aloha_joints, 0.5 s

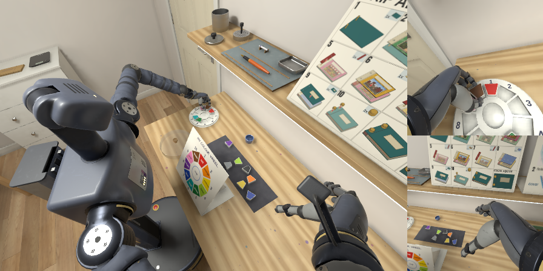R joints 87 54 -35 90 -84 94 -138, 526 -258 524, -8 57 -82, 99 15 0, 96, tips 15 -12 123, 21 106 124, 4 106 125, -13 107 122, -28 104 102. L joints 38 90 -79 85 72 -5 57, 461 594 38, 26 -29 -92, -82 -57 -5, 19, tips 15 -23 124, 16 -69 125, 6 -45 63, -10 -43 56, -22 -42 51. Torso joints 701. Camera 331 -354 915, 5 63 -78, 98 -20 -10
[0.664, 1.568, -1.377, 1.479, 1.259, -0.080, 0.993, 0.20, 0.015, -0.023, 0.124, 0.016, -0.069, 0.125, 0.006, -0.045, 0.063, -0.010, -0.043, 0.056, -0.022, -0.042, 0.051, 1.523, 0.938, -0.607, 1.573, -1.466, 1.646, -2.403, 1.00, 0.015, -0.012, 0.123, 0.021, 0.106, 0.124, 0.004, 0.106, 0.125, -0.013, 0.107, 0.122, -0.028, 0.104, 0.102, 0.701]

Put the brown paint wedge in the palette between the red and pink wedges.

[0.893, 1.563, -1.657, 1.518, -0.111, -0.110, 2.367, 0.03, 0.016, -0.035, 0.122, 0.017, -0.057, 0.122, 0.006, -0.045, 0.063, -0.011, -0.043, 0.055, -0.021, -0.041, 0.052, 1.519, 0.944, -0.615, 1.582, -1.461, 1.635, -2.402, 1.00, 0.015, -0.012, 0.123, 0.021, 0.106, 0.124, 0.004, 0.106, 0.125, -0.013, 0.107, 0.122, -0.028, 0.104, 0.102, 0.706]
